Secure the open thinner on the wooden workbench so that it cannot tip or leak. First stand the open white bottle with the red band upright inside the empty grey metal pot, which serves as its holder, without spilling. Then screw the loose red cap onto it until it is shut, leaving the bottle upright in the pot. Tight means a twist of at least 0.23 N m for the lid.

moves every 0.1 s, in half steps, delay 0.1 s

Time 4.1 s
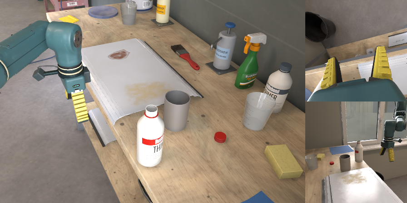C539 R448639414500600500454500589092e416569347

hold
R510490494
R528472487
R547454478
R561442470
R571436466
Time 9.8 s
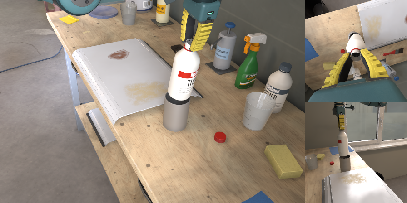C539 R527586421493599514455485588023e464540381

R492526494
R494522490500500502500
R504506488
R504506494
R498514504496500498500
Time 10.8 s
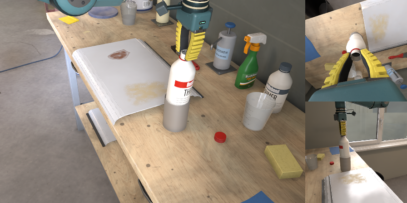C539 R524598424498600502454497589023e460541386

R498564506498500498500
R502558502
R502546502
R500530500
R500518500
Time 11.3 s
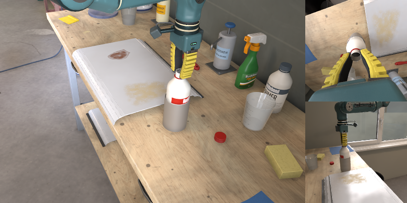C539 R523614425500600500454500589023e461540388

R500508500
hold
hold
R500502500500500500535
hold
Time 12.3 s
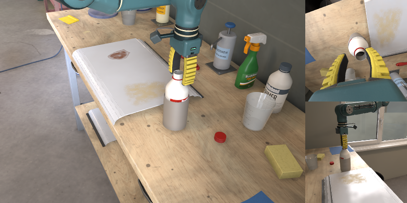C539 R524615426500600500454500589052e461540388

hold
R504482496502540498500
R514460496508580494500
R516458493510598494500
R514462492512604498500
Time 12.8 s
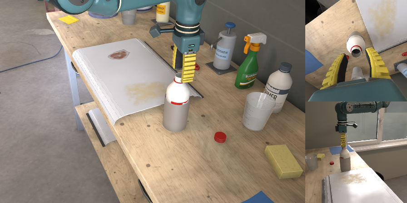C539 R525610425504600504492497600053e459543385

R516462493516608499500
R518466493518608501500
R518472491518606503500
R522472491520606505500
R522474489522606507500
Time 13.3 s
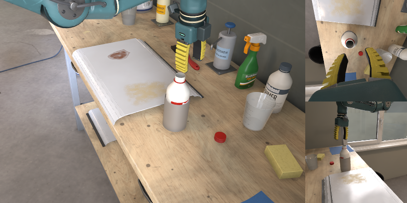C539 R530601423511599512581484557053e458546380

R526476489524604509500
R530482487526604509500
R535488483526602511500
R543494479528598513500
R553496476526588513500
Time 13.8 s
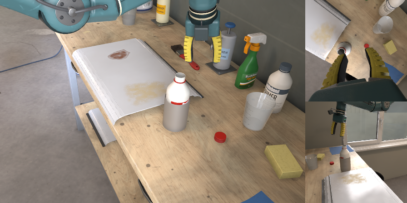C539 R539596419519596521591491460053e460546376

R567498468516552507500
R577500462506518502500
R569500464500502500500
R551498474
R526500487
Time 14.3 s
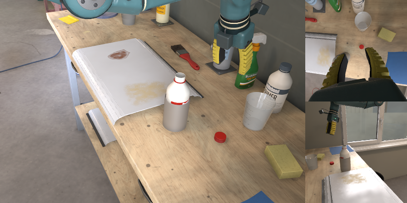C539 R557595410521595523573501432053e473535375

hold
hold
hold
R500500500
R500506500
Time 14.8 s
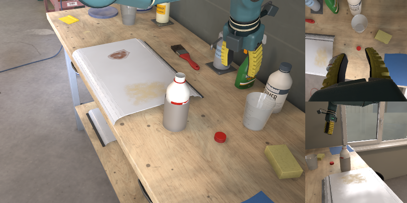C539 R559595409521595523573500432053e474534375

R500514500e500516500
R500524500e498530500
R498534500e498538500
R502540500e500538500
R500550500e500540500
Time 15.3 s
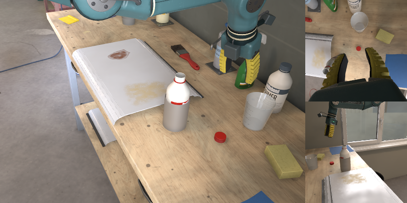C539 R559603409522595523573500432053e474541375

R500548500e500540500
R500544500e500540500
R500542500e500540500
R500538500e500540500
R500538500e500540500
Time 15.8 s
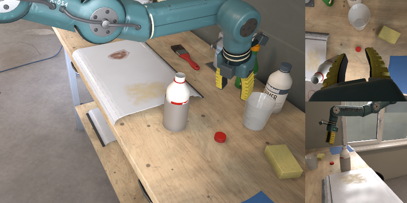C539 R559616409521595523573500432053e474552375

R500538500e500540500
R500540500e500540500
R500542500e500540500
R500540500e500540500
R500538500e500540500
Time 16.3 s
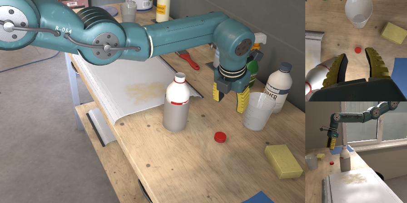C539 R559627409521595523573500432053e474564375

R500536500e500540500
R500538500e500538500
R500540500e500538500
R500538500e500538500
R500536500e500538500
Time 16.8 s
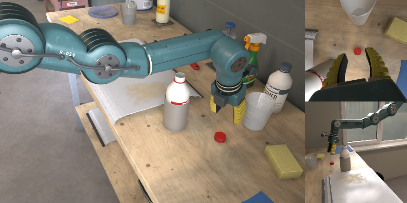C539 R559638409521595523573500432053e474574375

R500536500e500538500
R500536500e500538500
R500538500e500538500
R500536500e500538500
R500528500e498538500
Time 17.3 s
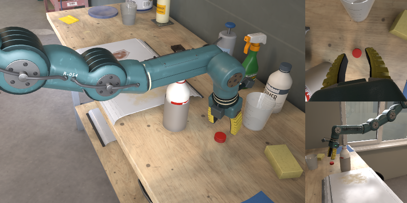C539 R559648409522595523573500432053e474585375

R500516500e498530500
R500506500
hold
hold
hold
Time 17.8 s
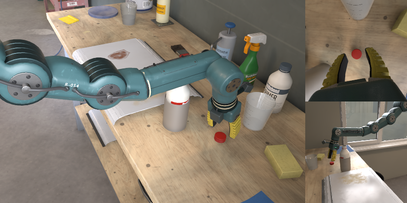C539 R559650409522595523573500432053e474589375

hold
R500520500
R498538500
R496540500
R498534502
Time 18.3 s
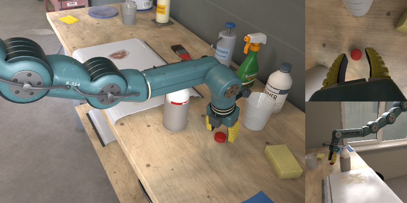C539 R558656409521595523573500432053e475588376

R498520502
R500506500
hold
hold
R500500500500500500460
R500500500500500500460
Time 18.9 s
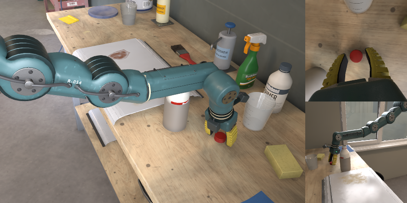C539 R558659409522595523573500432053e475588376

R500500500500500500460
R500500500500500500460
hold
hold
R498504500
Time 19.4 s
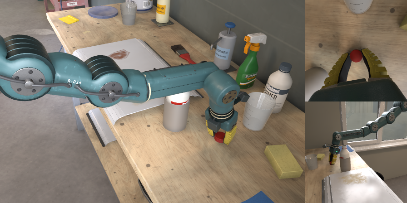C539 R558659409522595523573500432029e475588376

hold
hold
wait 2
R494480502496486496500
R488456504492468492500
R488446506485438483500
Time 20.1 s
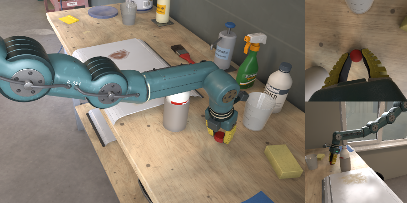C539 R557655409522595523579497438029e472591375

R488446506477410477500
R488448506473398475500
R490452506471396477500
R490456506471398477500
R490460506473398477500
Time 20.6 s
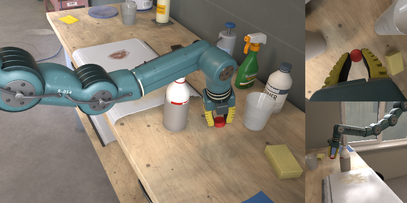C539 R554641411523595521593472523029e469593376

R488464504473398477500
R492462504471398477500
R490464506471398479500
R490464506471398479500
R488466506471398479500
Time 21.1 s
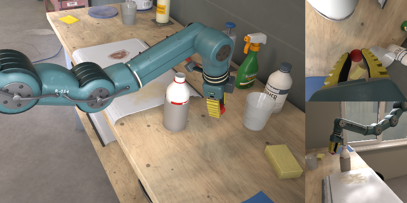C539 R551630412525595519523475594029e468592377

R488466506471398481500
R490466506469398481500
R490466506469398481500
R486468506469400481500
R486468506471400481500
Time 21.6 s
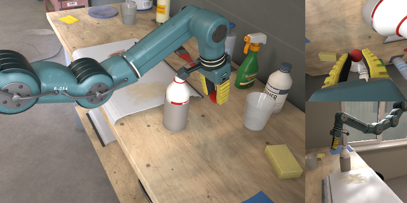C539 R548621413526595516432507573029e466591379

R486468506469398483500
R484468507469398483500
R482468509469400483500
R480470509466400485500
R476474511466400485500
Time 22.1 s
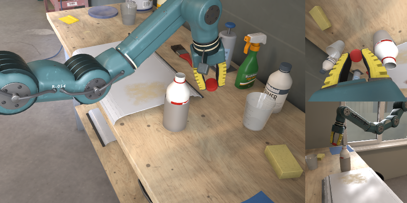C539 R543612415528595514407530480029e465589382

R472476513468400485500
R465486515466398485500
R461494517466398485500
R455502519466400487500
R453504520466402489500
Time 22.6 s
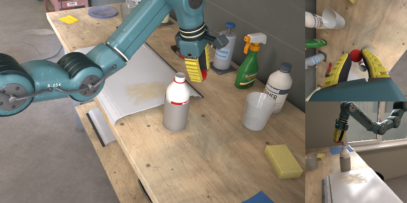C539 R534608419530595511471520406029e459591384

R453506522470414491500
R455506521478434491500
R465508515488462496500
R478506509
R490504506
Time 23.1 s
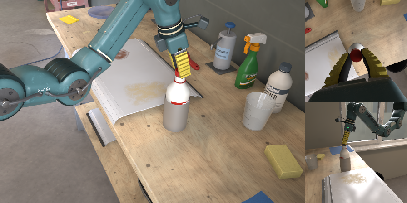C539 R522609425530595510531500405029e452595384

hold
hold
hold
hold
R502500500502500490500
R504500500505500480500
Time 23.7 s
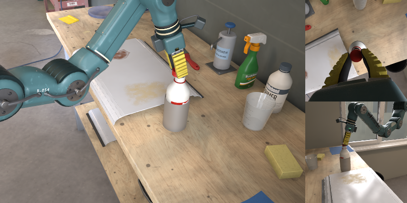C539 R522610425531594511531500405029e451596384

R500504498505500482500
R502506500504500486500
R506506502
R508504502
R508504502498500508500
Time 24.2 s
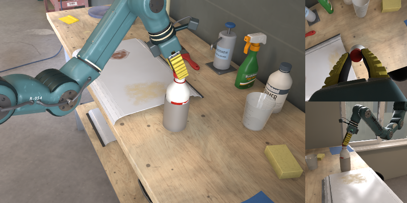C539 R523611425543589514531500405029e448600382

R502506502496500514500
R500504500495500516500
R498504500495500516500
R500506500498500510500
R500508500498500504500
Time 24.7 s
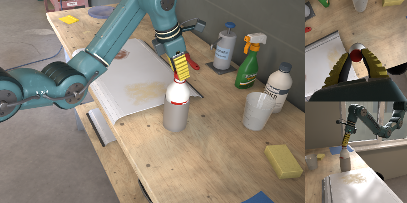C539 R523612426531594510531500405029e452596384

hold
R500502500
hold
hold
R500500500500500500520
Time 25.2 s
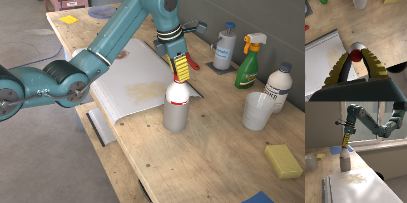C539 R523613425530595510531500405029e452596384

hold
hold
hold
hold
hold
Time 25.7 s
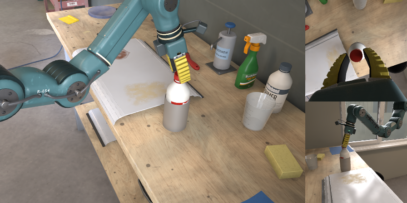C539 R523613425530595510531500405043e452596384

R500502500498500506500
R500504500495500518500
R502504502493500524500
R502504500491500526500
R500504500491500526500
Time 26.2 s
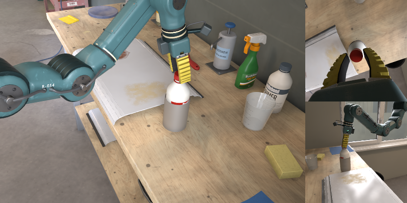C539 R523614426517598506531500405043e458589387

R500502500491500526500
R500500500493500522500
R500500498
hold
hold
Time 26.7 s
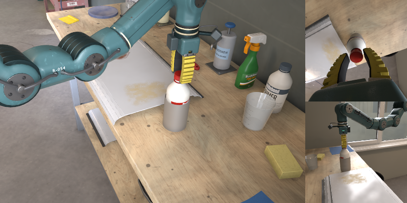C539 R523614425500600500531500405043e463581389

hold
R500500500500500500460
R500500500500500500460
R500500500500500500460
R500500500500500500463
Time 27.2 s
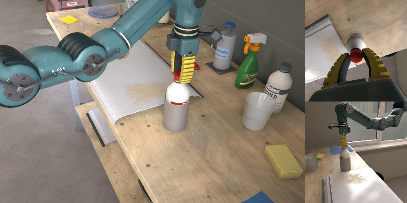C539 R523614425500600500531500405032e463581389

hold
hold
hold
R498504500
R498506500500512500500
R498508500500534500500
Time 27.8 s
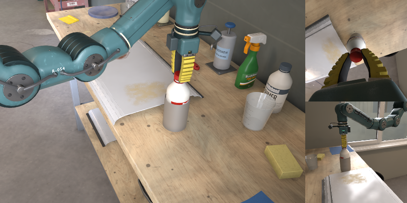C539 R523614425500600500528500404030e462581389

R498508500500560500500
R498508500500584500500
R498508500500600500500
R498508500500606502500
R498510500500608502500
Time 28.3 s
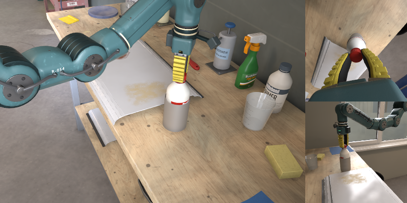C539 R523614425500600500451500413030e462581389

R498510500500610500500
R498510500500610500500
R498510498500610502500
R498510500500610502500
R498510500500610500500
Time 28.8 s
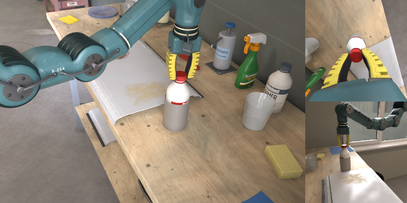C539 R523615425500600500400500499030e462581389

R496510500500610500500
R496512498500612500500
R498512498500612500500
R498516498502610502500
R496518498502610500500
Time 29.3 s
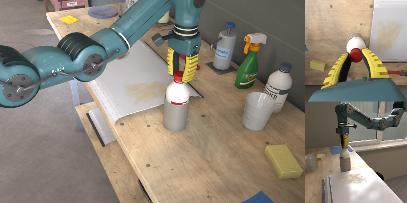C539 R523615425500600500449500586030e462581389

R494520498500610500500
R494524498500610502500
R494526498500610502500
R494528496500610502500
R492530496500610502500
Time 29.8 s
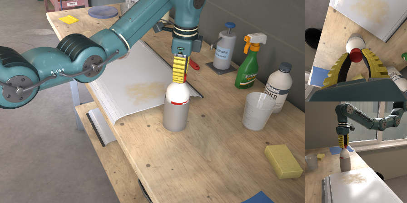C539 R523615425501600501549499587030e462582389

R492532496500606502500
R492534496498598504500
R492536496498588504500
R492536494500576504500
R490536494500562504500
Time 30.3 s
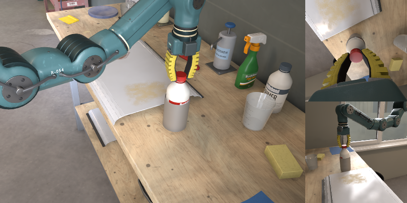C539 R523615426501600501598498518031e462582388

R492536494498550504500
R492536494498532504500
R490536494498514504500
hold
hold
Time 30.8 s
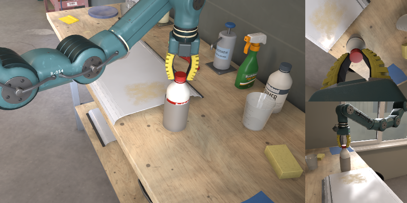C539 R523616425502600501600498494031e461582388

R496518496
R498506498
R500504500
hold
R500506500500502500500
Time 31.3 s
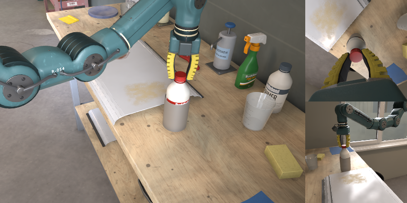C539 R523615425500600500600500494030e462581389

hold
R500506500500502500526
hold
hold
R500500500
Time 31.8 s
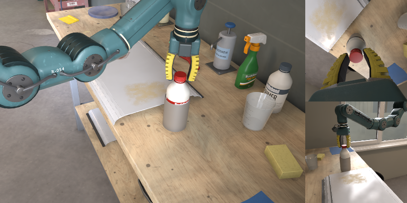C539 R523616425500600500600500493053e462581389

R500494500
R500474500
R498450498
R482440487
R465442475
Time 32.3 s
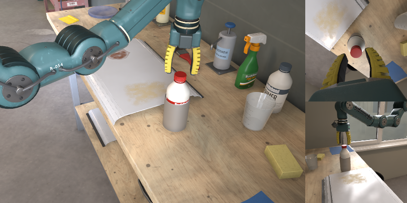C539 R522606424500600500600500493053e461573388

R459458469
R459478469
R469494477
hold
R500498500
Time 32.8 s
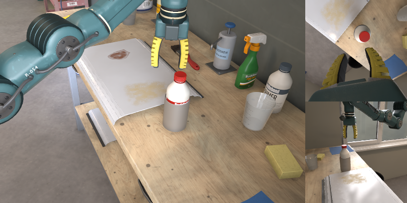C539 R513601418500600500600500493053e453567381

hold
hold
hold
hold
hold
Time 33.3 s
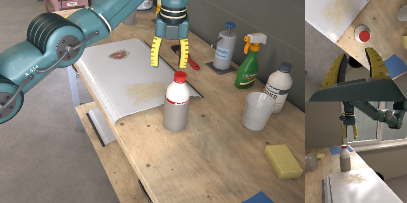C539 R513600418500600500600500493053e453567381

hold
hold
hold
hold
hold
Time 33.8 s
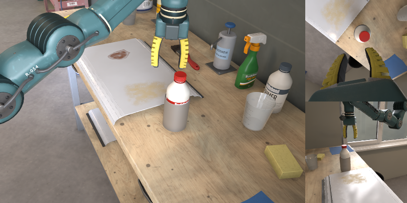C539 R513600418500600500600500493053e453567381

done
